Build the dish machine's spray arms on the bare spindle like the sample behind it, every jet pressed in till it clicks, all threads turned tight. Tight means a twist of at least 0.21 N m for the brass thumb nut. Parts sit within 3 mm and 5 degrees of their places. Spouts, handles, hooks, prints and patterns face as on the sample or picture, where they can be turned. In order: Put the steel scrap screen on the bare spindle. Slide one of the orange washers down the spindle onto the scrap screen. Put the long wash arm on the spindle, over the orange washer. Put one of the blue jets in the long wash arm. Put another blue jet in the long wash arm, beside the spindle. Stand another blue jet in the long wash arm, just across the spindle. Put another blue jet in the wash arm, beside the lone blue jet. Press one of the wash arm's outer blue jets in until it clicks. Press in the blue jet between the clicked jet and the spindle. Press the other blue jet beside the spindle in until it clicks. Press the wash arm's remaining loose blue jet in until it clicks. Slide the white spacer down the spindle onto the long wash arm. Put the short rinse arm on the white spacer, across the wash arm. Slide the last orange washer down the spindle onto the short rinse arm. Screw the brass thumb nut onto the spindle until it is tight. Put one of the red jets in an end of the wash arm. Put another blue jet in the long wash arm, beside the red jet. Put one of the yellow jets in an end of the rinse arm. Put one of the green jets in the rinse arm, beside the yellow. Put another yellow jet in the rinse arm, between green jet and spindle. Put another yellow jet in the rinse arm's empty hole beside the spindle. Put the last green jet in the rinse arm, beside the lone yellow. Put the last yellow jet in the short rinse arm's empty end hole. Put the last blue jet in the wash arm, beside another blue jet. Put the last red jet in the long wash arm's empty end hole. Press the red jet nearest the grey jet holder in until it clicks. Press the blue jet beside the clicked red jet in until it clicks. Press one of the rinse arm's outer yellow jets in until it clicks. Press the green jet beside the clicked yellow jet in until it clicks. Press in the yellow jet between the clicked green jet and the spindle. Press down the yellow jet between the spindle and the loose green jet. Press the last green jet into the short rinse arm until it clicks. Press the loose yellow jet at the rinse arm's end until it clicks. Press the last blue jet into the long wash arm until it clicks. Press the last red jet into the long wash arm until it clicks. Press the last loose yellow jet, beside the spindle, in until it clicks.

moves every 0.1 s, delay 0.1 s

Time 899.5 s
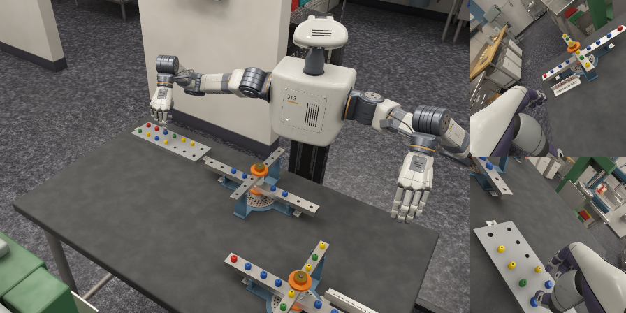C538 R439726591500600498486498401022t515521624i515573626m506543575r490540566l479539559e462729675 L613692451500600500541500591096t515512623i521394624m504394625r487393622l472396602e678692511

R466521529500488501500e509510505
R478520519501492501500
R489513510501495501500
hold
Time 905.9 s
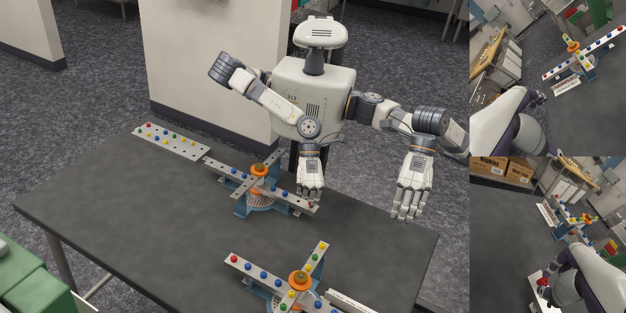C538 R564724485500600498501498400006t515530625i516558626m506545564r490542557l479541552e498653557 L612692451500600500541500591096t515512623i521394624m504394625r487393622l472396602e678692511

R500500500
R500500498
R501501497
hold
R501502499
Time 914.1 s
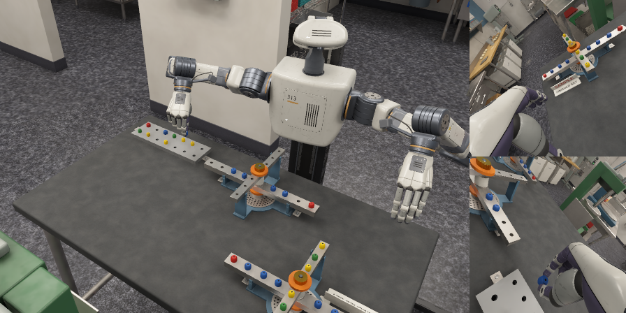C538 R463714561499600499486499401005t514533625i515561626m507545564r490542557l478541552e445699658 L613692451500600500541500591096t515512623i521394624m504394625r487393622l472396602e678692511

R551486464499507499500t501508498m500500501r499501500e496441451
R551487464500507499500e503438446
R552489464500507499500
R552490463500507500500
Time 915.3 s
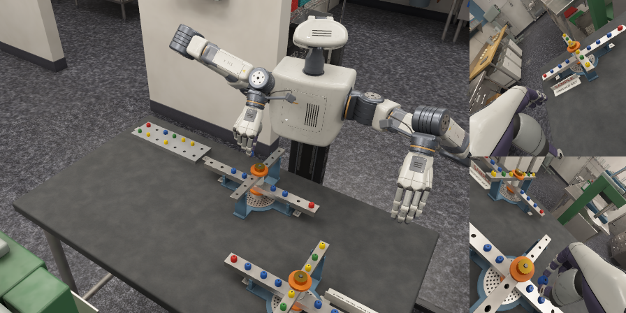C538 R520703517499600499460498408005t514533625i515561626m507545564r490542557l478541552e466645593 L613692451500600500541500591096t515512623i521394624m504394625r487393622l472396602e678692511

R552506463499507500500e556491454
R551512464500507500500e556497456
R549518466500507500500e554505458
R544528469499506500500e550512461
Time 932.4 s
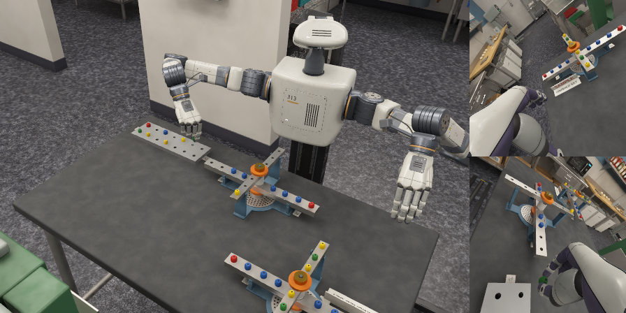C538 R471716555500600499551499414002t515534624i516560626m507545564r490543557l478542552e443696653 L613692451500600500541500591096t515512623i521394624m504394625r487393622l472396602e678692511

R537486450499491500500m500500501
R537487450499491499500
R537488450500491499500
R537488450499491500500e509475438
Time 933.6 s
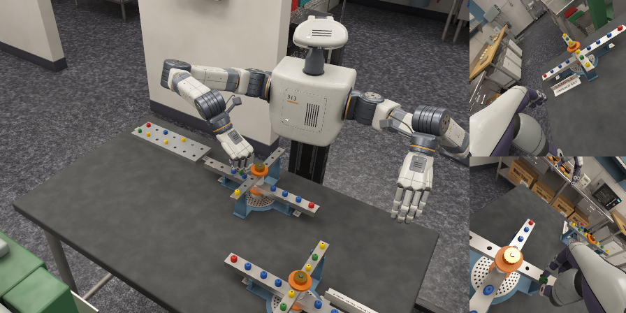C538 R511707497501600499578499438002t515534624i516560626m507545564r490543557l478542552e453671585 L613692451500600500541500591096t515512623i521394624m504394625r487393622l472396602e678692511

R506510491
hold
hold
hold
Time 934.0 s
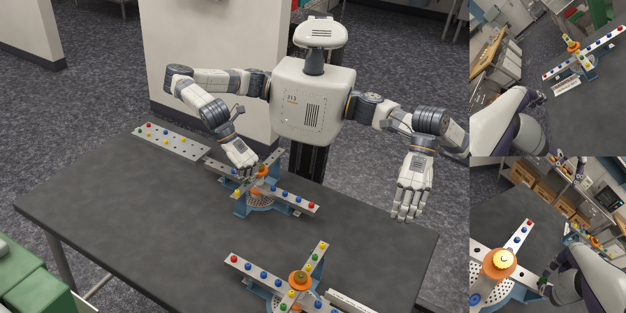C538 R514710494501600499579498439002t515534624i516560626m507545564r490543557l478542552e456673579 L612692451500600500541500591096t515512623i521394624m504394625r487393622l472396602e678692511

R499502499
R499505498
R499509499
R499510500
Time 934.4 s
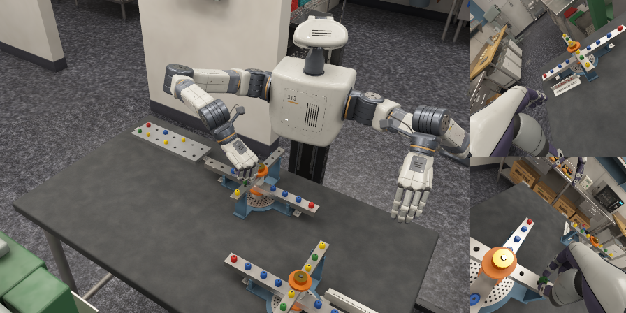C538 R513711493501600498579498439002t515534624i516560626m507545564r490543557l478542552e456674579 L613692451500600500541500591096t515512623i521394624m504394625r487393622l472396602e678692511

R500508500
hold
Rt500506499
R500500500
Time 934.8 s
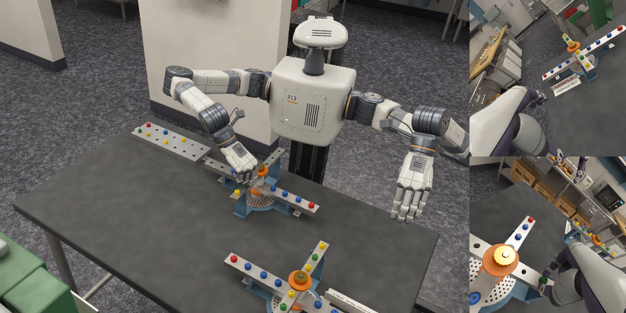C538 R513714493501600498579498439002t515534624i516560626m507545564r490543557l478542552e456675579 L613692451500600500541500591096t515512623i521394624m504394625r487393622l472396602e678692511

hold
Rt500504499i500496499
R500499500t500500499i500501500
R500498500t501498500i500503500
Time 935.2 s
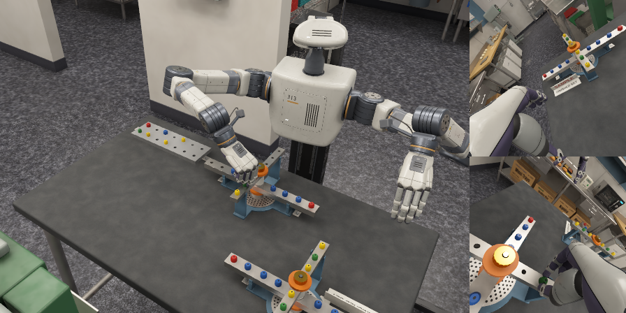C538 R513714493501600498579498439003t515534625i516560626m507545564r490543557l478542552e456675579 L613692451500600500541500591096t515512623i521394624m504394625r487393622l472396602e678692511

R500497500t501496500i500504500
R499491501t500491500i499509500m500500502r500500502l500499501
R498482503t499493500i499507500m500499505r500498504l500498503
R490478514m499500504r500499504l500499503
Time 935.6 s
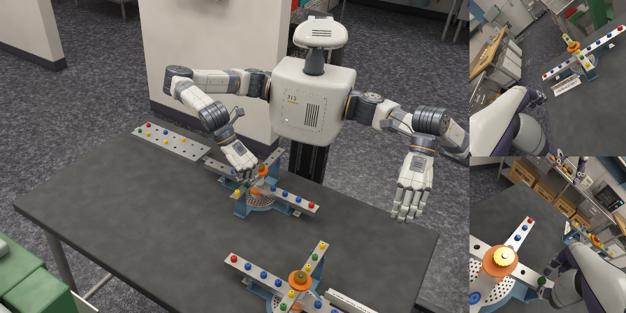C538 R513711493501600498579498439013t515528625i515566626m507545566r490543558l478541552e456674579 L613692451500600500541500591096t515512623i521394624m504394625r487393622l472396602e678692511

R479484531500501500500t500499500m499501504r500498506l501499505e483493531
R469493546500502500500i500499500m499501503
R464502552500503500500m500500502l501499504
R464507552501503500500m500500502r500500502l500500502
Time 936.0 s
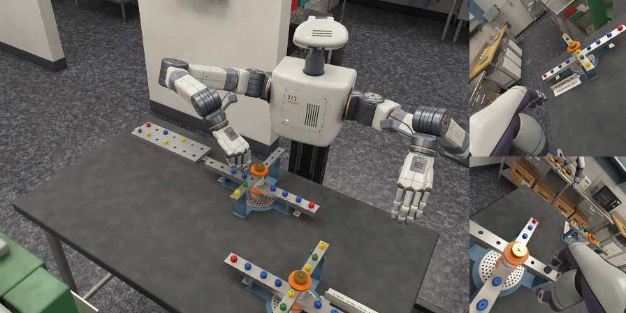C538 R505706506501600498578498438017t515525625i515569626m506545571r490540565l479539558e451672589 L613692451500600500541500591096t515512623i521394624m504394625r487393622l472396602e678692511

R465510551501503500500m500500502e477515556
R465511551l500500501e481516557
R465512552500502500500m500500502e485517560
R465514552501502500500
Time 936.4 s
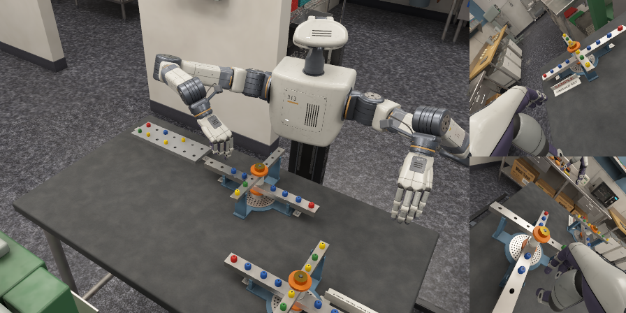C538 R493710525501600498576498435016t515525625i515568626m506544572r490540566l479539559e442678611 L613692451500600500541500591096t515512623i521394624m504394625r487393622l472396602e678692511

R465515551501503500500m500499501
R465516551m500499501
R465516550500502500500
R466517550500502500500
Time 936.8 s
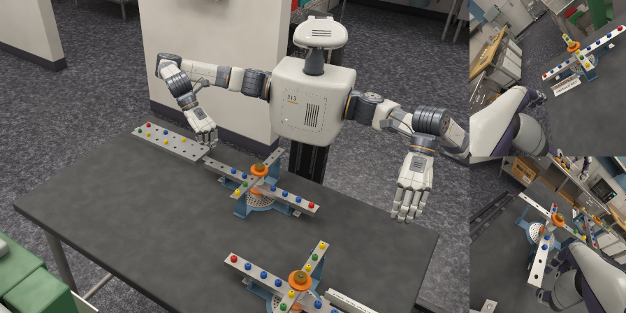C538 R480716545501600498574498433015t515525625i515568626m506543574r490540566l479539560e440687633 L613692451500600500541500591096t515512623i521394624m504394625r487393622l472396602e678692511

R465518551501503500500
R466518550
R466519549501502500500
R467521548500502500500
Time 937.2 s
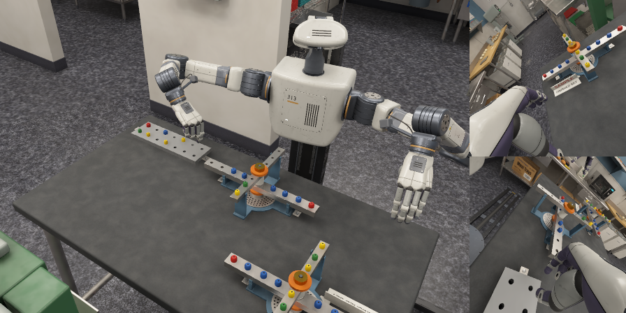C538 R468722565501600498572498431015t515525625i515568626m506543574r490540566l479539560e444697655 L613692451500600500541500591096t515512623i521394624m504394625r487393622l472396602e678692511

R467524548500503500500e524525544
R473525540
R482527526
R491522512
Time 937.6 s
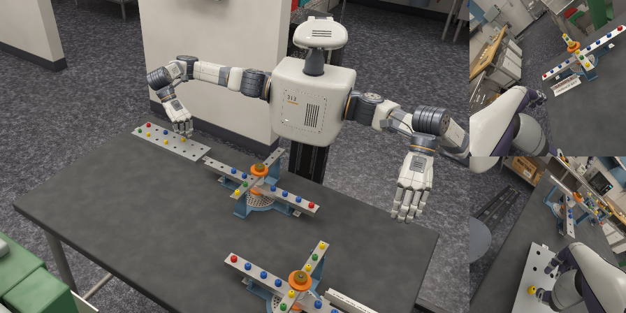C538 R457731582501600498570498428015t515525625i515568626m506543574r490540566l479539560e453706672 L613692451500600500541500591096t515512623i521394624m504394625r487393622l472396602e678692511

hold
R499503501
hold
hold
R501505500501501500500t500506500i500493500
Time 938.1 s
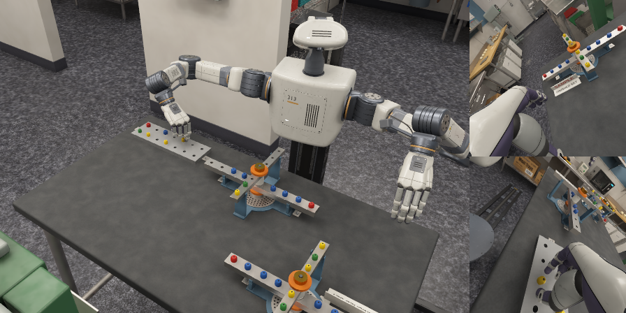C538 R455736584501600498570498429015t515525625i515568626m506543574r490540566l479539560e456708675 L613692451500600500541500591096t515512623i521394624m504394625r487393622l472396602e678692511

R502509499
R502508499t500506500i500493500
Rt500505500i501493500
R500503500t500506500i501493500
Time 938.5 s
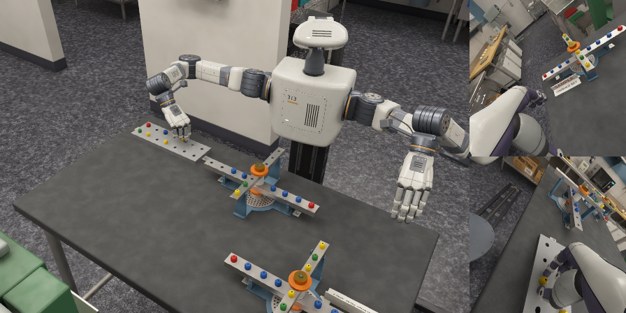C538 R456737584501600499569499428008t515529625i515561626m506543574r490540566l479539560e456707675 L613692451500600500541500591096t515512623i521394624m504394625r487393622l472396602e678692511

Rt501507499
Rt500502499
Rt500507498i501491497m500500499r500500499l500500499
Rt501512496i502487495m500500497r500500497l500500497
Rt502515496i503484494l501500497
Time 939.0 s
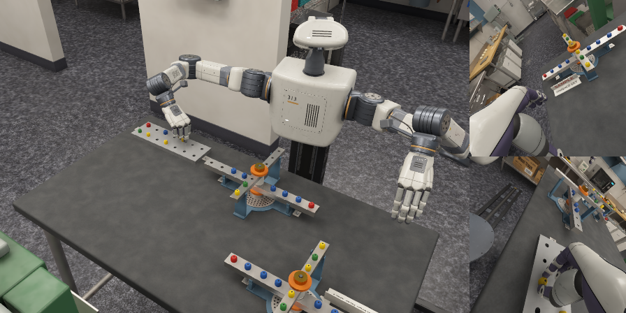C538 R456737584501600499569498428003t515532625i516558627m506543574r490540566l479539560e456708675 L613692451500600500541500591096t515512623i521394624m504394625r487393622l472396602e678692511

Rm500500497r500500497
Rt501512496i502486495m500500497r500500497l501501498
R500501500t501511497i502487496m500500497l500500498
R500500500t501510497i502488496m500500497r500500497l500500498
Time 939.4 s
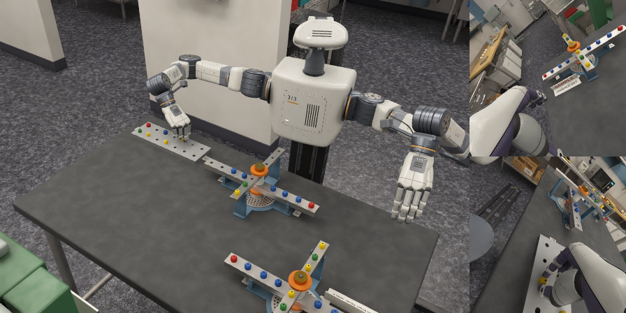C538 R456737584501600499569498428002t515533624i516557626m506544570r490540562l479540556e456708676 L613692451500600500541500591096t515512623i521394624m504394625r487393622l472396602e678692511

R499499500i502489496m500500497r500500497l500500498
R499493500t501509497m500500497l500501498
R500482501m500500497r500501497l500501498
R504474495t501509498i501489497m500500497
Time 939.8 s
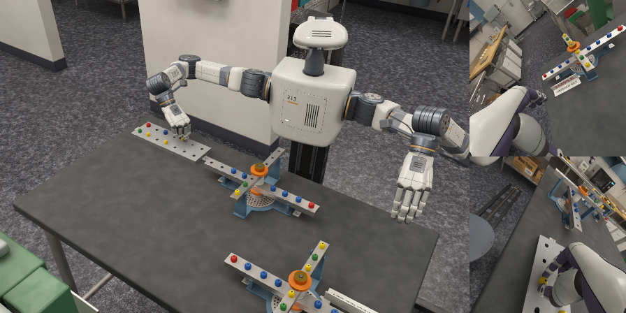C538 R456736584501600499569499428003t515533624i516558626m506544566r490540559l479540553e456707675 L613692451500600500541500591096t515512623i521394624m504394625r487393622l472396602e678692511

R512473486i501490497m500501498l500501499
R522476473500499500500i501491497r499501499
R530477463500498500500
R536478457500497500500
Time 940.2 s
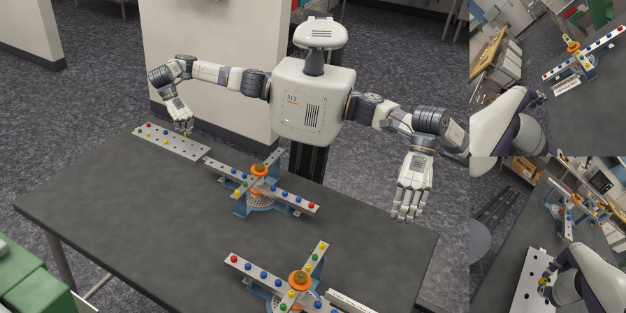C538 R461726577501600499570499428003t515532625i516557626m506545564r490542557l478541552e452705670 L613692451500600500541500591096t515512623i521394624m504394625r487393622l472396602e678692511

R538480454500497500500
R539481453500497500500
R538482453e486472448
R539483453499498500500
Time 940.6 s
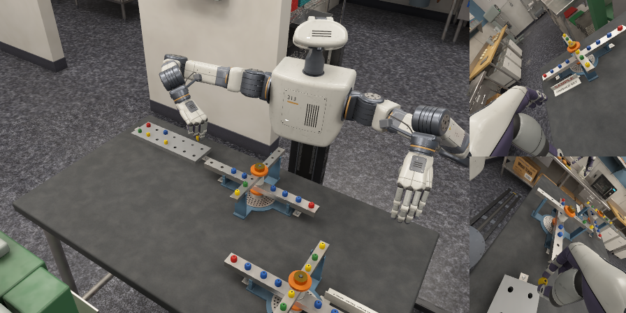C538 R475719560500600499573499431003t515532625i516557626m506545564r490542557l478541552e443697653 L613692451500600500541500591096t515512623i521394624m504394625r487393622l472396602e678692511

R538483454499498500500
R539485453499497499500
R539486453500497499500t502509497r500501500
R539486452499497500500e507474441
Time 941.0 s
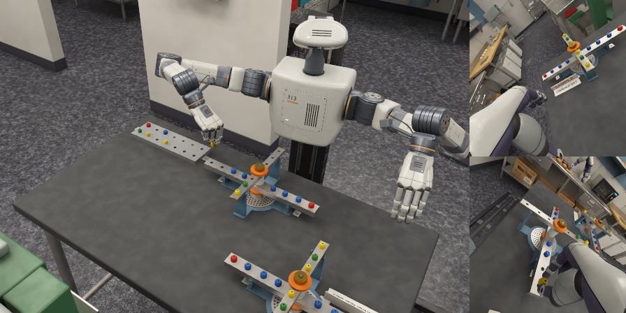C538 R489712541501600499575499433003t515532625i516557626m506545564r490542557l478541552e440686632 L613692451500600500541500591096t515512623i521394624m504394625r487393622l472396602e678692511

R539487452499497500500e511475442
R539488452499498500500e515477443
R540490453500498500500e519481443
R540493453500497500500e523483444
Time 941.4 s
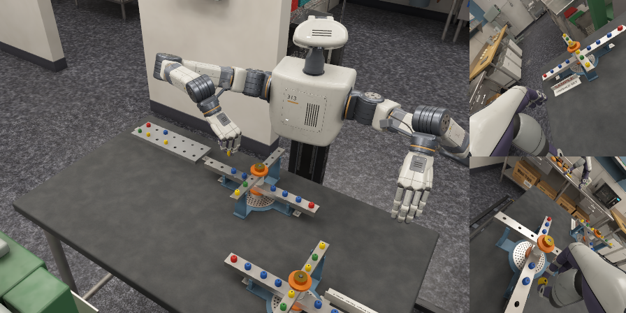C538 R503708523501600499577499436003t515532624i516557626m506545564r490542557l478541552e443677609 L613692451500600500541500591096t515512623i521394624m504394625r487393622l472396602e678692511

R540496452499497500500e526487446
R535503457e524493454
R526511468499499500500e518500466
R514514481e510503481
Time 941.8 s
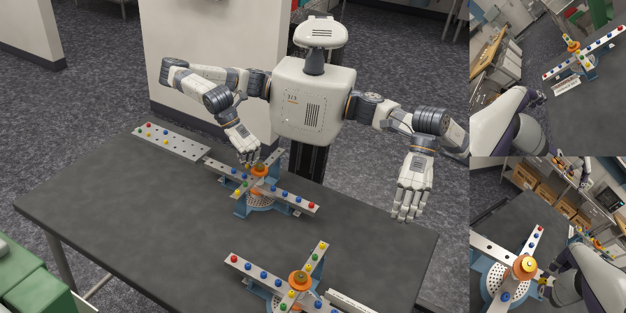C538 R517707505501600499579499439003t515532624i516557626m506545564r490542557l478541552e452671588 L613692451500600500541500591096t515512623i521394624m504394625r487393622l472396602e678692511

R505510492
hold
hold
hold
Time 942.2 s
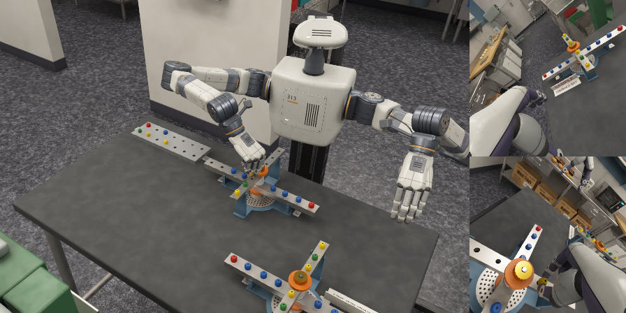C538 R519710502501600499579499439003t515532624i516557626m506545564r490542557l478541552e454672583 L612692451500600500541500591096t515512623i521394624m504394625r487393622l472396602e678692511

R501500498
R501501497
R501502497500499500500
R500504498
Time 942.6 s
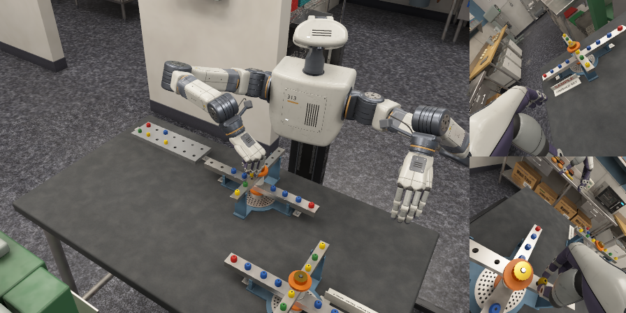C538 R519710501501600499579499439003t515532624i516557626m506545564r490542557l478541552e454672583 L613692451500600500541500591096t515512623i521394624m504394625r487393622l472396602e678692511

R500507499
R500510500
hold
hold
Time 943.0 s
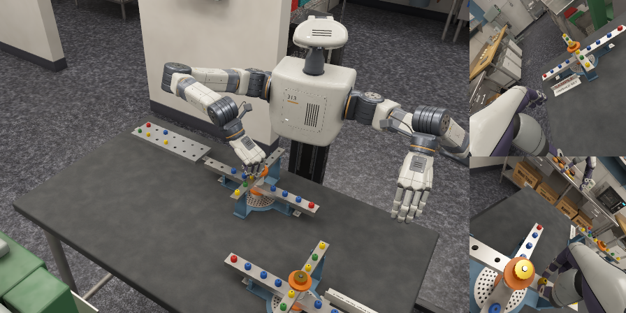C538 R519713501501600499580499440003t515532624i516557626m506545564r490542557l478541552e454673582 L613692451500600500541500591096t515512623i521394624m504394625r487393622l472396602e678692511

R500500500
hold
Rt500509498
Rt500505499i501496499
Rt501500500i500499500
R500498500t501498500i500502500
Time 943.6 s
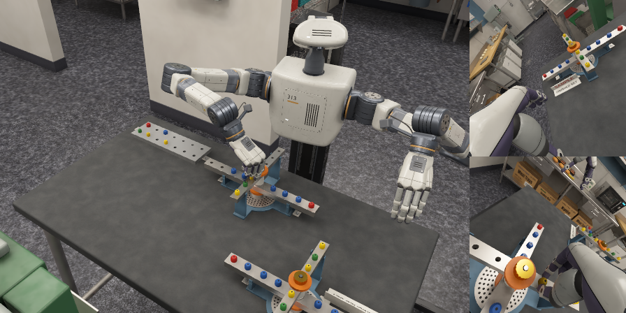C538 R519713501501600499580499440004t515532625i516557626m506545564r490542557l478541552e454674582 L613692451500600500541500591096t515512623i521394624m504394625r487393622l472396602e678692511

R500497500t500496500i499504500
R499492501t500491499i499512499m500500502r500500502l500500502
R497485503t499492499m500498504r500498503l501498503
R488482511t500497500i500507500m500498505r500497504l501497503
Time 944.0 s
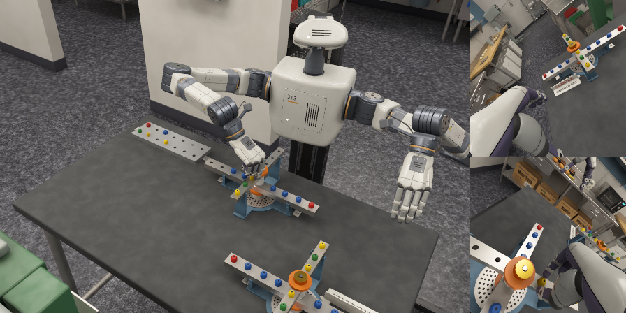C538 R519712501501600499580499440011t516527625i515562626m506545564r490542557l478541552e454673582 L613692451500600500541500591096t515512623i521394624m504394625r487393622l472396602e678692511

R474487524t500501500i500501500m500498505r500498504l500499503e484499529
R461496535m500499504r500499503l500500502e476506542
R455502540m500500502l500500502e474510549
R455505541m500500502r500500502l501499502e476515550
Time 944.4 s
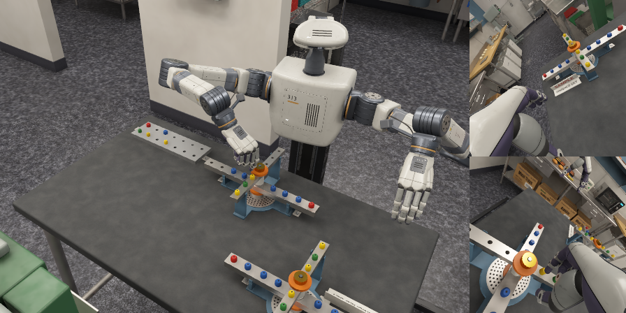C538 R511707509500600498580499440016t516524624i515569626m506542570r490540562l478539556e450673591 L613692451500600500541500591096t515512623i521394624m504394625r487393622l472396602e678692511

R457507541m500500502r500500502l501500502e480516550
R457508540r500500502e483518550
R456509540m500501502r500500502l500500501e487517550
R456509540l500500501
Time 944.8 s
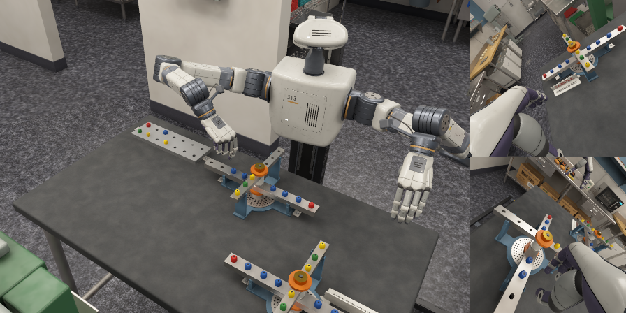C538 R495710525501600498580498440015t516525624i515569626m507542572r490540565l479539558e442679611 L613692451500600500541500591096t515512623i521394624m504394625r487393622l472396602e678692511

R457510540r500501501
R457510540m500501501
R456512540
R457512539
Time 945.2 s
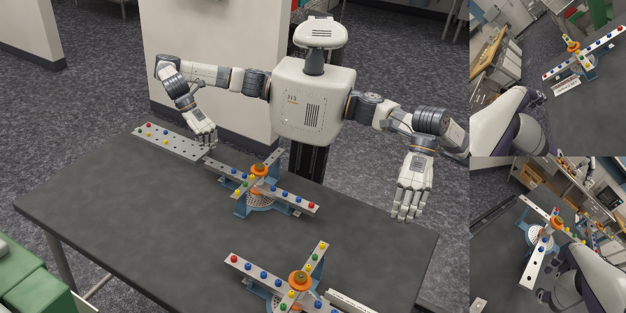C538 R479713540501600498580498440016t516525624i515569626m507543574r490540566l479539559e439687630 L613692451500600500541500591096t515512623i521394624m504394625r487393622l472396602e678692511

R457512539
R457513540
R457515540
R457516539
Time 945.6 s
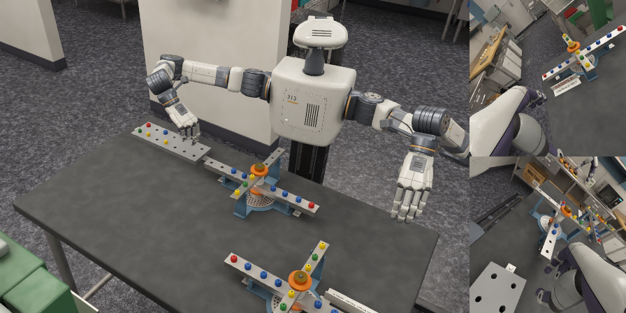C538 R463718556501600498580498440016t516525624i515569626m507543574r490540566l479539559e441694646 L613692451500600500541500591096t515512623i521394624m504394625r487393622l472396602e678692511

R457518538
R458520537
R461524536
R469526529
